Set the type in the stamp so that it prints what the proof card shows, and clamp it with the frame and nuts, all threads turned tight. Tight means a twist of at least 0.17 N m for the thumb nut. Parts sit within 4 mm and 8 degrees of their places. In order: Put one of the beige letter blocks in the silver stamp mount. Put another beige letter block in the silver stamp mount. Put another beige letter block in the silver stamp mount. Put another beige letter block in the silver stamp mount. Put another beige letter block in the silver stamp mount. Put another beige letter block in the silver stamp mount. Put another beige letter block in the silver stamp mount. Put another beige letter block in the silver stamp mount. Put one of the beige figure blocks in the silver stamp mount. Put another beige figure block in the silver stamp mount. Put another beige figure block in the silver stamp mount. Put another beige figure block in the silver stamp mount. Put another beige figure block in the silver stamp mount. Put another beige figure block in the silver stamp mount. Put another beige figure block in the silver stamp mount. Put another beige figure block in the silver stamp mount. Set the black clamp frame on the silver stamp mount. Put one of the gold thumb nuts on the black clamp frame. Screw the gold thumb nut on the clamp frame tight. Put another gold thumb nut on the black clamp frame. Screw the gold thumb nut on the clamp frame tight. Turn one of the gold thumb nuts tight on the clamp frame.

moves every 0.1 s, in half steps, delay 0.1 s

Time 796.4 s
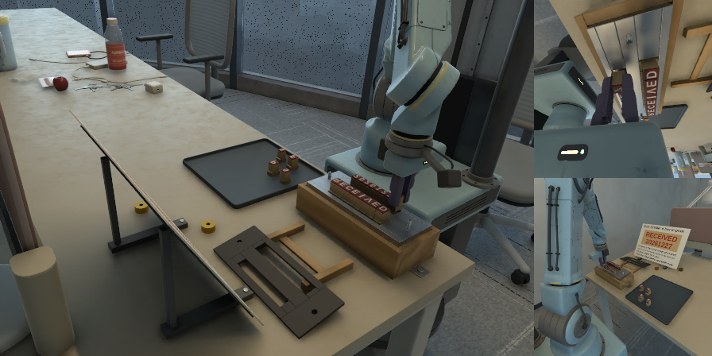C529 R555600404501600500419500441013e561495465

R500506500
R500508500
R500508500
R500508500
R500508500
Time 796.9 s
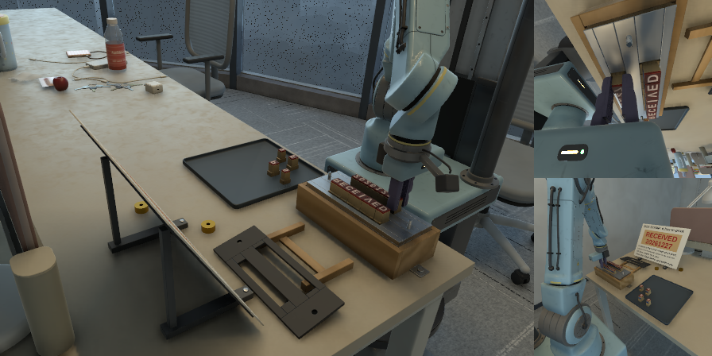C529 R555602404501600500419500441013e561496464

hold
hold
R500500500500500500540
R500500500500500500540
R500500500500500500540
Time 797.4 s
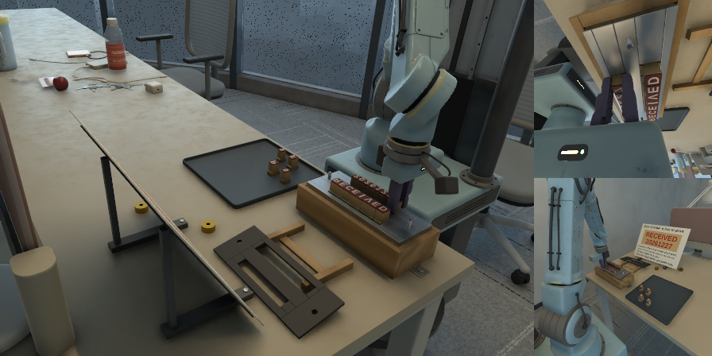C529 R555602404501600500419500441022e561496464

R500500500500500500536
hold
hold
hold
R499502499
R497498497
